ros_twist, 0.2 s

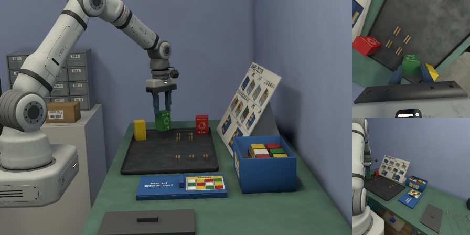R 433 461 113, 0 1 -100, -72 -69 -1, 44. Base. Camera 572 -1500 520, -4 98 -22, 100 4 -4

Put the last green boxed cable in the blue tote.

twist: {linear: {x: 0.045, y: -0.063, z: 0.195}, angular: {x: 0.00, y: 0.00, z: 0.14}}
gripper: {position: 0.034}
cmd_vel: {linear: {x: 0.000, y: 0.000}, angular: {z: 0.00}}
